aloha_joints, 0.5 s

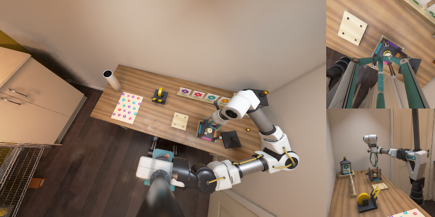R joints 105 69 -67 122 -71 114 -27, 365 -267 1026, -1 0 -100, -10 -99 0, 0, tips 0 -4 199, 4 3 200, -5 3 200. Torso joints 249. Base. Camera 146 1 1747, 35 7 -93, 19 -98 -1
[1.828, 1.209, -1.170, 2.133, -1.237, 1.985, -0.465, 0.00, 0.000, -0.004, 0.199, 0.004, 0.003, 0.200, -0.005, 0.003, 0.200, 0.249, 0.000, 0.000, 0.000]

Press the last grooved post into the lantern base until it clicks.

[1.798, 1.186, -1.230, 2.051, -1.337, 1.937, -0.555, 0.00, 0.000, 0.001, 0.197, -0.004, -0.002, 0.197, 0.001, -0.001, 0.197, 0.250, 0.000, 0.000, 0.000]
